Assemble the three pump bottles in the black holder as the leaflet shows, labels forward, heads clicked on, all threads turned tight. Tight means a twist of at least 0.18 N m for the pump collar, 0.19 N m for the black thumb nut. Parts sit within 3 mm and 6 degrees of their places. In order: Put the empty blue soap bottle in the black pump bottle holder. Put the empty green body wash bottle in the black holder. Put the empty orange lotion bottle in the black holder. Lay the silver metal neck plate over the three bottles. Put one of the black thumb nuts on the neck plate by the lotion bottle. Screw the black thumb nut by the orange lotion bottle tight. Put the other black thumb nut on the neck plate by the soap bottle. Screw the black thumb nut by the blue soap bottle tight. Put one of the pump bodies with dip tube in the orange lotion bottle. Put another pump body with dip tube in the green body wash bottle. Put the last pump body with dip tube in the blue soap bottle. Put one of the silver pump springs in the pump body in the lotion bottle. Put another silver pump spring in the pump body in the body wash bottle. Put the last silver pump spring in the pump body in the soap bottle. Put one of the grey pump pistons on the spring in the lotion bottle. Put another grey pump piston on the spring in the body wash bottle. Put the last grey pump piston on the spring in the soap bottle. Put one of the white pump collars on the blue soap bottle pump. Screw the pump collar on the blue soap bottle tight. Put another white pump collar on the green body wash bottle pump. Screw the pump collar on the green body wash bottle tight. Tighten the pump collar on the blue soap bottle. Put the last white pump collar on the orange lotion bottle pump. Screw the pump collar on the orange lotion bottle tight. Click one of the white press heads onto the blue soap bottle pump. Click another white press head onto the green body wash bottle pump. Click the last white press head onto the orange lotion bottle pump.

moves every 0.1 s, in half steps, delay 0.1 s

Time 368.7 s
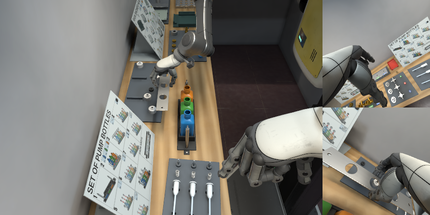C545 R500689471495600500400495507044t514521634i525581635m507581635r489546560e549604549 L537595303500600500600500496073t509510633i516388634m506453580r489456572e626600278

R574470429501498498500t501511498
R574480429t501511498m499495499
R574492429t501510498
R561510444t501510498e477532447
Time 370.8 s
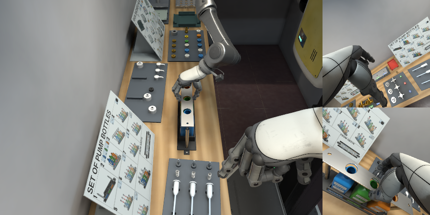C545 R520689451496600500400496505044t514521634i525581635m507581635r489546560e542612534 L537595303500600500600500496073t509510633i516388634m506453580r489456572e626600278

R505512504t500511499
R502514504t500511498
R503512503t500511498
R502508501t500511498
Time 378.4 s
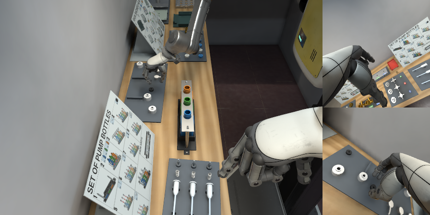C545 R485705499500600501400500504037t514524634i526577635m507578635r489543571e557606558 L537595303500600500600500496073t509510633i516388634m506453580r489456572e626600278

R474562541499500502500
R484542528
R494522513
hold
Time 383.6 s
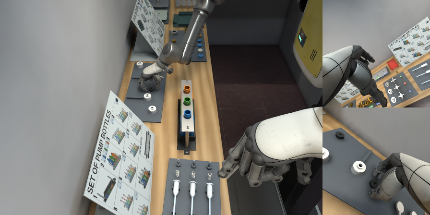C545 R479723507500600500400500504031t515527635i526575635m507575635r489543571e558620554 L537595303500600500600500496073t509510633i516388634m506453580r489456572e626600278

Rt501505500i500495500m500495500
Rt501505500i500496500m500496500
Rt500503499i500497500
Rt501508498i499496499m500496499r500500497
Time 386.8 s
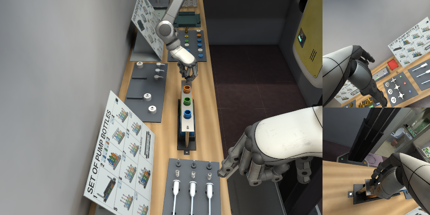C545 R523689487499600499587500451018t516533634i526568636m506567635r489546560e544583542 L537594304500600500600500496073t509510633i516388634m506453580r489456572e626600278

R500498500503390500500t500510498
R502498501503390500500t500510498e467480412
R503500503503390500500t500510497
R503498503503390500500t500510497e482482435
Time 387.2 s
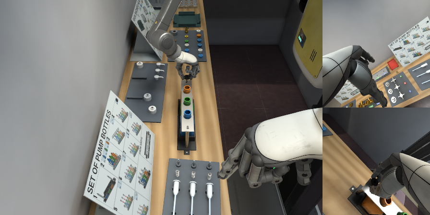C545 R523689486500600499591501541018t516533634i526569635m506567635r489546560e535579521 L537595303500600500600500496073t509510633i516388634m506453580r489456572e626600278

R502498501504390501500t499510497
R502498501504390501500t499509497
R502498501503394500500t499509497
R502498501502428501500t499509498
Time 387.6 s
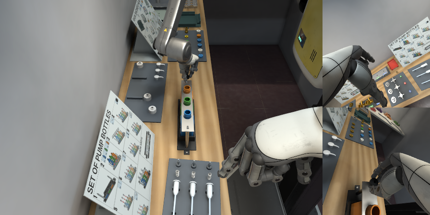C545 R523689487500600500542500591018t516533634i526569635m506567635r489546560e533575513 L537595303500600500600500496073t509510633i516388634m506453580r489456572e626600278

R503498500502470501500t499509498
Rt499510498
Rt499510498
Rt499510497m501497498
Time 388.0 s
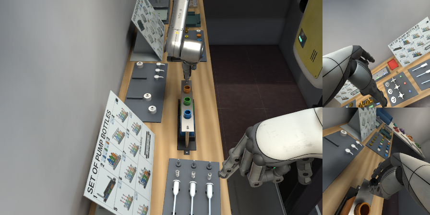C545 R523689486500600500510500599018t516533634i526569635m506567635r489546560e533572509 L538595303500600500600500496073t509510633i516388634m506453580r489456572e626600278

R502498501t499510497
Rt499510497
Rt499509498m500497499
Rt499509497
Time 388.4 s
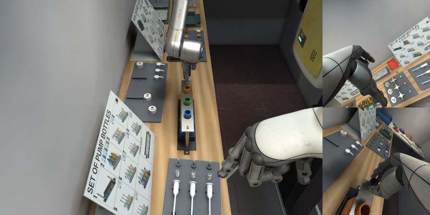C545 R523689486500600500510500599018t516533634i526569635m507567635r489546560e533572509 L537595303500600500600500496073t509510633i516388634m506453580r489456572e626600278

Rt499509497
Rt499510497
Rt499510498
Rt499509498
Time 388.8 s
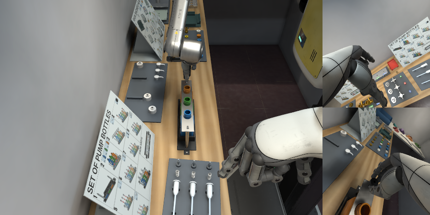C545 R523689486500600500510500599018t516533634i526569635m507567635r489546560e533572509 L537595303500600500600500496073t509510633i516388634m506453580r489456572e626600278

R504502501t499509498
R506506500498500499500t499510497
R504510498t499510497
R503514500t499510497
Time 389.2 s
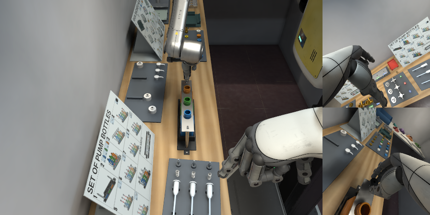C545 R523690486500600500510500599018t516533634i526569635m507567635r489546560e533573509 L537595303500600500600500496073t509510633i516388634m506453580r489456572e626600278

R503514503t498509498
R503512503t498509498
R503508503t498509498
Rt499510497
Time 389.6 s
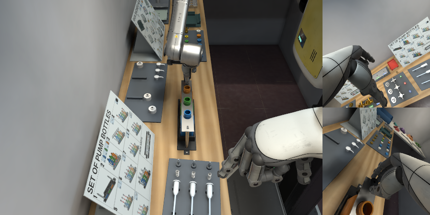C545 R523693486500600500510500599018t516533634i526568635m507567635r489546560e532575508 L537595303500600500600500496073t509510633i516388634m506453580r489456572e626600278

Rt499510497
Rt499510497
Rt498510498
Rt498510498
Rt498510498
Rt498510497
Rt498510497
Rt498510497
Rt498510497
Rt498510498
Rt498510498
Rt498510498
Rt498510497m500498500
Rt498510497
Rt498510497
Rt498510497
Rt498510497
Rt498510497m500498499
R502502501500508500500t498512497i499493499m500497499
R502502501500544500500t499514496i499492498m500496498
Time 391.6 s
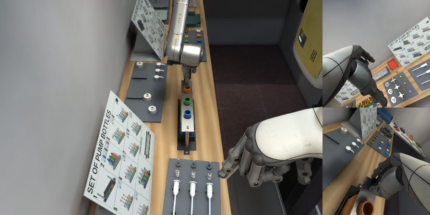C545 R523693486500600500511500599018t516533634i526568635m507566635r489546560e532576508 L537595303500600500600500496073t509510633i516388634m506453580r489456572e626600278

R502500501500582500500t499515496
R500502503500602500500t499514496
R500502503499606502500t498513497
R500500503499606502500t498512497i498493498m500497499
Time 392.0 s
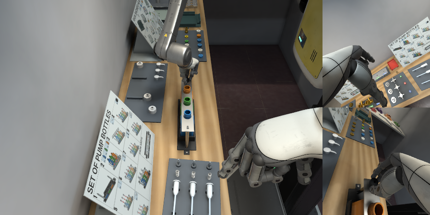C545 R523693486500600501558499581018t516533634i526568635m507566635r489546560e533581514 L537595303500600500600500496073t509510633i516388634m506453580r489456572e626600278

R500500503497606500500t498512497
R500502503497606500500t498511497i498494498
R500502503497606500500t498510497i499494498e529522571
R500500503497606500500t498510497m500498499
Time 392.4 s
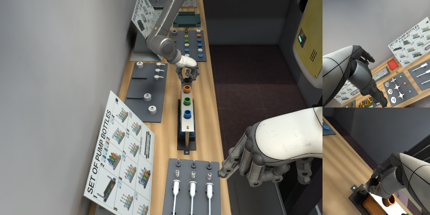C545 R523693486500600501599500515018t516533634i526568635m507567635r489546560e537589528 L537595303500600500600500496073t509510633i516388634m506453580r489456572e626600278

R502502504499606502500t498510497
R502502504499606502500t498511497m499497499
R502500504497606500500t499514496i498493498m499496499
R502500504497606500500t499516495i498492498m500495499
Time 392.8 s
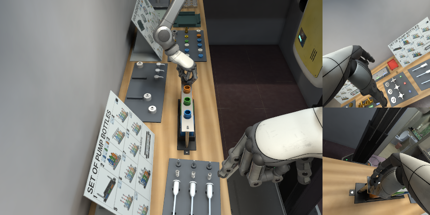C545 R522693486500600501580501440018t516533634i526568635m507567635r489546560e546590545 L538595303500600500600500496073t509510633i516388634m506453580r489456572e627600278

R503500505499606502500t499516495e560492574
R503500505497606503500t499516496m500496499
R505502504497606503500t499515496
R505502504499606502500t499514496
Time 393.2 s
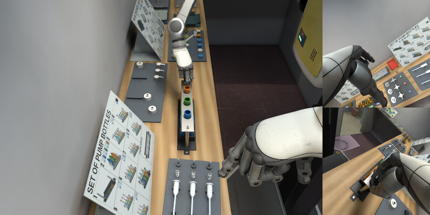C545 R522693486500600501504501400018t516533634i526568635m507567635r489546560e561587563 L538595303500600500600500496073t509510633i516388634m506453580r489456572e626600278

R503500503499606502500t498513496i499493498m500496499
R504500501499606502500t498511497m500497499
R503500500499606502500t498511497i499494498m500498499e495502496
R504500501499606502500t498510497e500538503
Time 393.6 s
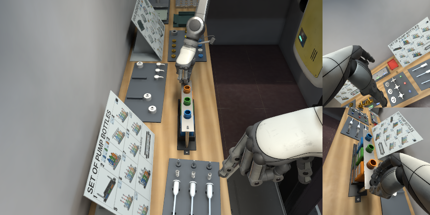C545 R522693486501600500439501421018t516533634i526567635m507566635r489546560e562582563 L538594304500600500600500496073t509510633i516388634m506453580r489456572e626600278

R506502502502606501500t498511497i499497499m500499500
R506502502503606500500t498512497
R504502501503606500500t499514496i499494498m500497499
R506502500504606501500t499515496m500496499e447556439
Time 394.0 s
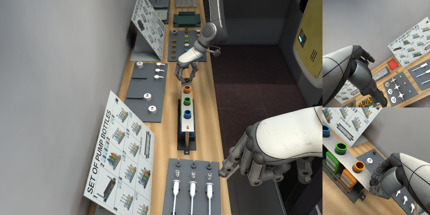C545 R523693487501600499401501488019t516532634i526567635m507567635r489546560e559591561 L538594304500600500600500496073t509510633i516388634m506453580r489456572e626600278

R506500500504606501500t498514496e444550429
R504502498504606501500t498514496
R504502498503598500500t498513496e462546439
R503500500503562500500t498513496
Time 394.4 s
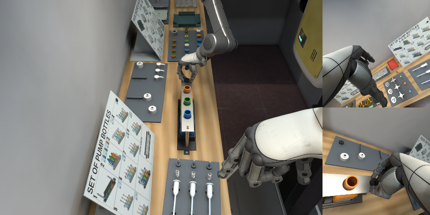C545 R523693486500600499422501563018t516533634i526567635m507567635r489546560e549603549 L537595303500600500600500496073t509510633i516388634m506453580r489456572e626600278

Rt498512496
Rt498512496m500496498
Rt498512496
Rt498514496i498492498m500495498
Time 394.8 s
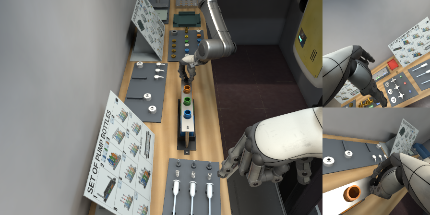C545 R523693486500600500442500582018t516533634i526568635m507567635r489546560e547606544 L538595304500600500600500496073t509510633i516388634m506453580r489456572e626600278

Rt498513496
Rt498512497i498493498m500496499
R504500501t498514496i498492498m500495498
Rt499516496i498491498m500494498
Rt499516495i498490497
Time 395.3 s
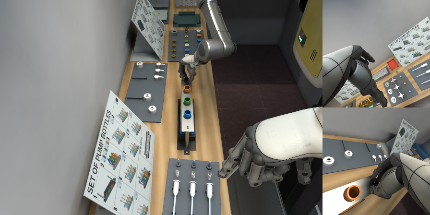C545 R523693486500600500442500582018t516534634i526568635m507567635r489546560e547606544 L537595303500600500600500496073t509510633i516388634m506453580r489456572e626600278

Rt498515496
Rt498514496i499491497
Rt498512496i499492497m499495498
Rt498511497i499492498
Rt498511497i498493498
Rt499505498i499496499m500498499
R502500501500496500500t500500501i500499500m501500500
R502500501500492500500t500499500i501500500m501501500
R503498503500488500500i500501500
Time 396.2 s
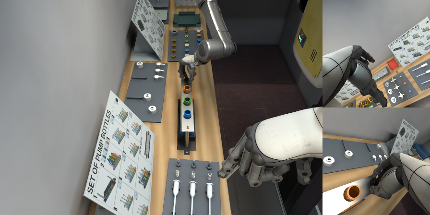C545 R523693486500600500440500580020t516532634i527569636m507568635r489546560e547605544 L537595303500600500600500496073t509510633i516388634m506453580r489456572e626600278

R502498501500464500500t500499500m500501500
R500498503498426499500t500499500i499501500m500501500e523466541
R499496502497400500500t499495500i500505500m500506500r500500501e538450561
R500494503496392502500t499495500i500506500m500508500r500498505e546446563
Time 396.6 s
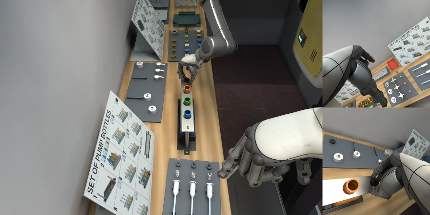C545 R523693486501600501414501551023t515531634i526571636m507570635r489546560e551599552 L537595303500600500600500496073t509510633i516388634m506453580r489456572e626600278

R502492504497390500500i500504500m500506500r500497507
R500492503497390500500i499501500m500502500r500497507e555446559
R500494503496392502500r500499506e548452546
R500496503497392500500m500499500r500500504
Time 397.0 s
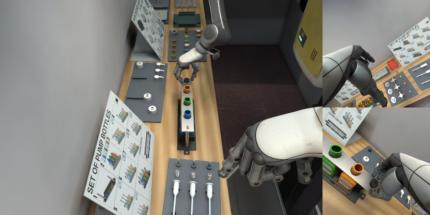C545 R523692486500600501402501482033t515527634i526576636m507576635r489543567e559590561 L538595304500600500600500496073t509510633i516388634m506453580r489456572e626600278

R500496503496392499500
R500496503497392497500r500500501
R502496504498392499500r500500501
R500498503498392499500
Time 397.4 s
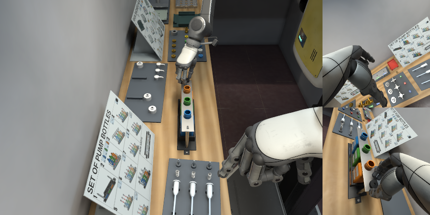C545 R523692486500600501446501416033t515526634i525575636m507575635r489543570e563583565 L538595304500600500600500496073t509510633i516388634m506453580r489456572e626600278

R500498503497392497500e460514464
R502498501498392496500
R502498501500392497500
R500498500501392498500
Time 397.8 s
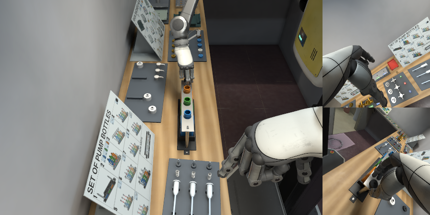C545 R523692486499600500535500406033t515526634i525575636m507575635r489543571e552585554 L537595304500600500600500496073t509510633i516388634m506453580r489456572e627600278

R502498501501392498500
R500496500501392498500
R501496498503392500500e445496401
R503498500503392500500
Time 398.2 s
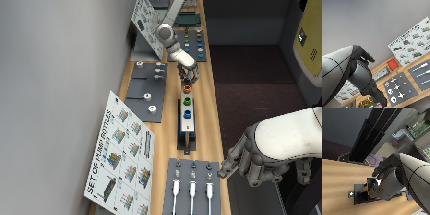C545 R523692486500600499592500462033t515526634i525575636m507575635r489543571e541585536 L537595303500600500600500496073t509510633i516388634m506453580r489456572e627600278

R502498501503390500500e465496418
R502500501503390500500
R502500501503392500500
R500500500503392500500
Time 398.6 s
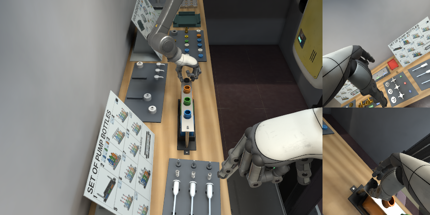C545 R523692486500600499595500533033t515526634i525575636m507575635r489543571e536584524 L537595303500600500600500496073t509510633i516388634m506453580r489456572e626600278

R500502500502392501500
R502502501502392501500
R502500501502416501500
R501498498502460501500
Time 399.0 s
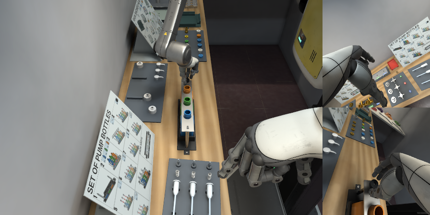C545 R523693487501600499541500591033t515526634i525575636m507575635r489543571e533578512 L537595303500600500600500496073t509510633i516388634m506453580r489456572e626600278

hold
R502500501
R502500501500500500500
hold
